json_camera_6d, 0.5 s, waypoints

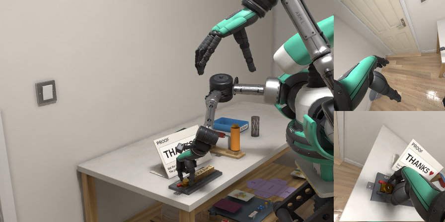R 70 253 1458, 3 97 26, -57 -20 80, 20, tips 14 22 124, 16 71 125, 6 43 72, -10 40 62, -22 39 56. L 137 -100 919, 3 97 25, 100 -2 -4, 96, tips 15 12 123, 21 -106 124, 4 -106 125, -13 -107 122, -28 -104 102. Base. Camera 652, -4 -97 -25
{"right": {"position": [0.070, 0.253, 1.458], "rotation": [-0.822, 0.175, -0.543, -0.569, -0.196, 0.799], "gripper": 0.020, "thumb": [0.014, 0.022, 0.124], "index": [0.016, 0.071, 0.125], "middle": [0.006, 0.043, 0.072], "ring": [-0.010, 0.040, 0.062], "little": [-0.022, 0.039, 0.056]}, "left": {"position": [0.137, -0.100, 0.919], "rotation": [0.036, -0.254, 0.967, 0.999, -0.024, -0.043], "gripper": 0.096, "thumb": [0.015, 0.012, 0.123], "index": [0.021, -0.106, 0.124], "middle": [0.004, -0.106, 0.125], "ring": [-0.013, -0.107, 0.122], "little": [-0.028, -0.104, 0.102]}, "base": [0.000, 0.000, 0.000]}

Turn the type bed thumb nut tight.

{"right": {"position": [0.071, 0.252, 1.460], "rotation": [-0.388, 0.250, -0.887, -0.921, -0.072, 0.382], "gripper": 0.020, "thumb": [0.015, 0.022, 0.124], "index": [0.016, 0.072, 0.125], "middle": [0.006, 0.043, 0.074], "ring": [-0.010, 0.040, 0.066], "little": [-0.021, 0.039, 0.060]}, "left": {"position": [0.138, -0.101, 0.919], "rotation": [0.034, -0.254, 0.966, 0.999, -0.031, -0.044], "gripper": 0.096, "thumb": [0.015, 0.012, 0.123], "index": [0.021, -0.106, 0.124], "middle": [0.004, -0.106, 0.125], "ring": [-0.013, -0.107, 0.122], "little": [-0.028, -0.104, 0.102]}, "base": [0.000, 0.000, 0.001]}
